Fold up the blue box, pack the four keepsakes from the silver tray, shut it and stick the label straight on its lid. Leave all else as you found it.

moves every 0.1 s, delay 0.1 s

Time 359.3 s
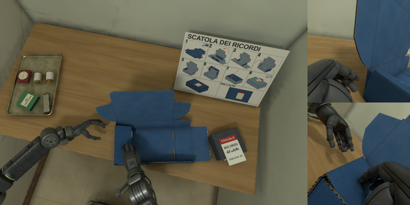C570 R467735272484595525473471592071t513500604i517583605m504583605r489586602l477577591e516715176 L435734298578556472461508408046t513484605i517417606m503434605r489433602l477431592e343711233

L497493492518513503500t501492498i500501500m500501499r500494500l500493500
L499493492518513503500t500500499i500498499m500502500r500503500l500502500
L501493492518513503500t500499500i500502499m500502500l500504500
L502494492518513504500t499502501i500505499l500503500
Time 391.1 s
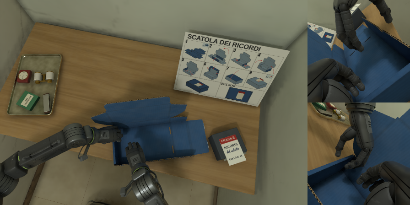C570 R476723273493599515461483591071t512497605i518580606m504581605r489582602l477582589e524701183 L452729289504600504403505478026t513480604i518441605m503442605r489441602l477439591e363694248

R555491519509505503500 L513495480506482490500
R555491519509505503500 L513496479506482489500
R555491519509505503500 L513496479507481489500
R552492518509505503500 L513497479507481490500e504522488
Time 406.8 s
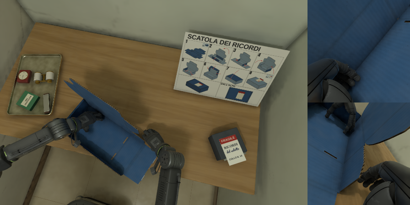C570 R491742289491599511440486579076t512495605i518583605m504583605r489583602l477583588e495705195 L424748310501600501428501431070t512502605i518419605m503420605r489419602l477418589e343699254

R489501483500502500500 Lt503499500
R481502474501503500500
R475504470501504501500
R470504474501505501500
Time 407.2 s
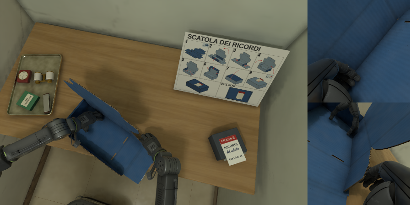C570 R487743283492599512442486580076t512495605i517583605m504583605r489583602l477583588e496707189 L424748310501600502427502431070t512502604i518419605m504419605r489419602l477418589e343699254

R466503479501505501500
R463501486500505501500 Lm500499500
R460500494500505501500
R460500503 Lt504499500
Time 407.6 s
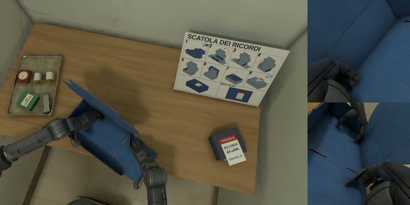C570 R476744276492599513447484584075t512495605i517583605m504583605r489583602l477583588e497712179 L424748310501600502427502431070t512502604i518419605m503419605r489419602l477418589e343699254

R461500511500502500500 Lt504499501m500498501
R465500518500499500500i501501500
R468499524500496500500
R475499526500491500500
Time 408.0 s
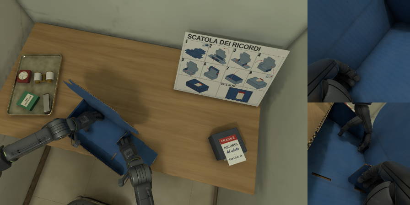C570 R463744280492599513449484585075t512495605i518583605m503583605r489583602l477583588e493715182 L424748310501600502427502431070t512502605i518419605m504419606r489419602l477418589e343699254

R483500524500486500500 Lt504500500
R491499518500486500500 Lm499498500
hold
R499499504501496500500l499501499
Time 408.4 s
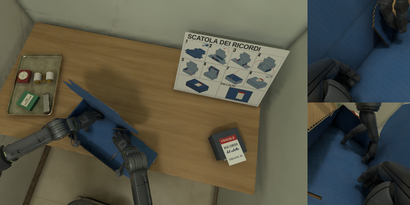C570 R457744287490599512437485576076t512495605i518583605m504583605r489583602l477582589e488714192 L424748310501600502427502431070t512502605i518419605m504419606r489419602l477418589e343699254

hold
Lt505500500
Rl498503499
hold
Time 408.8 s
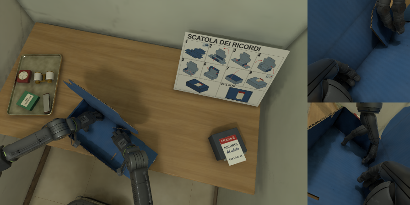C570 R457744288490599512436484575076t512495605i518583605m504583605r489583602l478581589e487713194 L424748310501600502427502431070t512502605i518419605m503419605r489419602l477418589e343699254

Rl498504498
hold
hold
R501499496500504500500
R503500489500511500500
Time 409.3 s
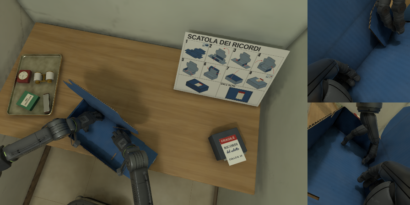C570 R457744288490599512436484575076t512495605i518583605m504583605r489583602l477583589e487713194 L424748310501600502427502431070t512502604i518419605m503419605r489419602l477418589e343699254

R509500481500515500500l498503498
R517500475500513500500
R521500475500508500500 Lt505500500m499498500
R522500480l500502499
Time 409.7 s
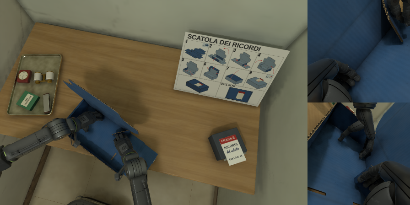C570 R460744283492599514447484583076t512495605i518583605m504583605r489583602l476583588e490715186 L424748310501600502427502431070t512502604i518419605m503419605r489419602l477418589e343699254

R521500485l501501500
R521500490
R521499490499499500500
R519499487
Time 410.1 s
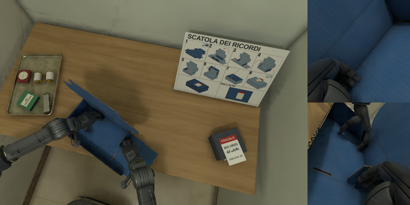C570 R468744277492599514449484585076t512495605i518583605m504583605r489583602l477584588e495714179 L424748310501600501427502432070t512502604i518419605m503419605r489419602l477418589e343699254

R516497477 Lt506500501
R510494463500502500500
R505492451500504500500
R503491445500505500500
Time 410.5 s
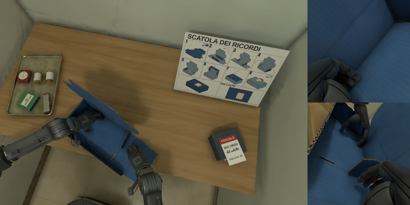C570 R474743270492599514449484585076t512495605i518583605m504583605r489583602l477584588e499713172 L424748311501600501427501431071t513502605i518419605m503419605r489419602l477418589e343699254

R498492444499507500500 Lm500498500
R490495445498511500500
R480499449497516500500
R472502453496520500500
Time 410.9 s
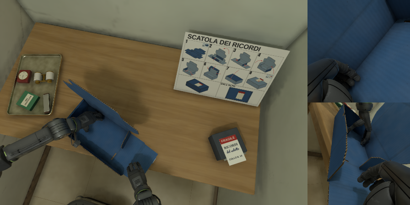C570 R474740251494599514457484589076t512495605i518583605m504583605r489583602l477584588e505708153 L424748311501600501427501431070t512502605i518419605m503419605r489419602l477418589e343699254

R466504463496522499500
R463505475497523499500 Lt506500499m500499500
R463505489499524500500
R463505502501523500500 Lm501500501
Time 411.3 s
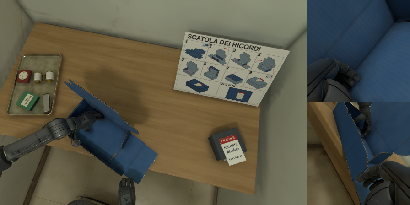C570 R464741237498599512480488597076t512495605i518583605m504583605r489583602l477584588e500712142 L423748310500600501427501431070t512502605i518419605m503418605r489419602l477418589e343699254

R472504515502519500500
R487503525503511500500 Lt505500500
R504503532502502500500 Lm500501501
R516502536502492500500
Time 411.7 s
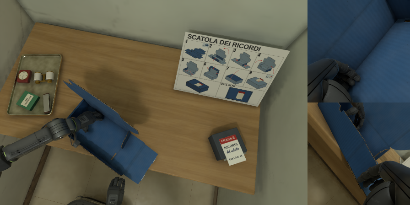C570 R454743240500599513503487599076t512495605i518583605m504583605r489583602l477584588e486725147 L423748311501600502427502431071t513502604i518419605m504418605r489419602l477418589e343699254

R517501539502487500500
R511499542502486500500 Lt505500501
R500499542501487500500m499500500 Lm500501500
R488499541501488500500 Lt505500501m500501500
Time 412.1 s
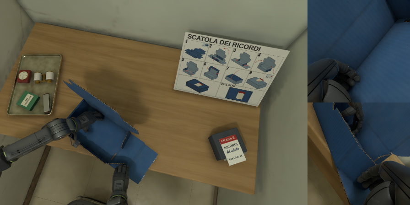C570 R459744253499599515492485599075t512495605i518583605m504583605r489583602l477584588e490724157 L423748311501600502427502431071t513502604i518419605m504418605r489419602l477418589e343699254

R478500536501486500500m499501500 Lm500501500
R470500529501484500500
R467500521501480501500i500501500
R469500513500478500500
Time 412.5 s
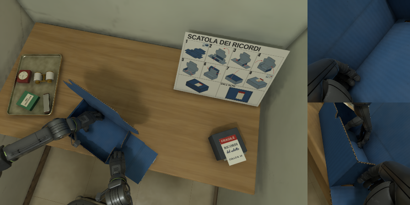C570 R453744266497599515476485596075t512495605i518582606m503583605r489583602l477584588e488723171 L424748311501600502427502431071t513503605i518419605m503419605r489419602l477418589e343699254

R476500506500481500500
R486500502i500501499
R494500500501495501500
Lm500501501
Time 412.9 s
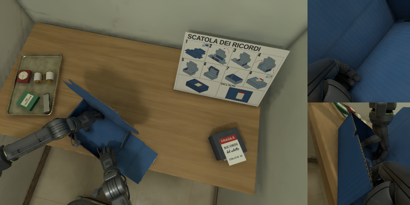C570 R444744269493599514455485588075t512495605i518583606m503583605r489583602l477584588e488721177 L424748311501600501427502431071t513503605i518419605m503419605r489419602l477418589e343699254

hold
R500499500500500500500
Lt504499500
Lm500502500
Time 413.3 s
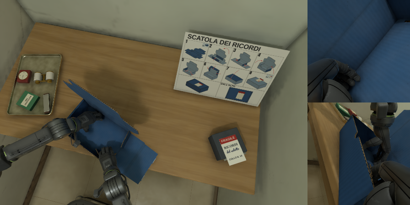C570 R444744269492599514454484587076t512495605i517583605m503583605r489583602l477584588e488721177 L424748311501600502427502431071t513502605i518419605m503419606r489419602l477418589e343699254

Ri500500501
hold
R503500499500504500500
R511500498500510500500i501498500
R518499495500516500500
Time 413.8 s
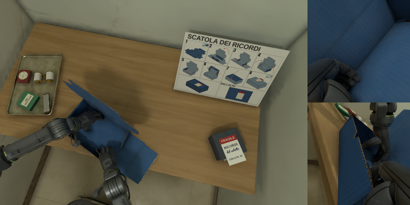C570 R444744269493599514455484588076t512495605i517584606m503583605r489583602l477584588e488721177 L424748311501600502427502431071t513503604i518419605m503419605r489419602l477418589e343699254

R523498492500518499500
R519499491500515499500
R512499494500509500500
hold
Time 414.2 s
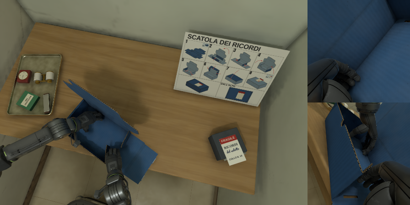C570 R451744267496599515473484595075t512495605i518582605m503583605r489583602l477584588e488723172 L424748311501600502427502431071t513502604i518419605m503419605r489419602l477418589e343699254

Ri500501500
hold
hold
R505500496500503499500
R511499491500505499500 Lm500503500
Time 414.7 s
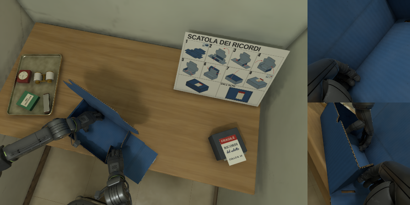C570 R452744267496599515476484596076t512495605i518583605m503583605r489583602l477584588e488723171 L424748311501600502427502431071t513503604i518419605m503419605r489419602l477418589e343699254

R514499486500507500500
R514499485500506500500 Lt504498500
R512500484500506500500 Lm500503501
R509500485500505500500
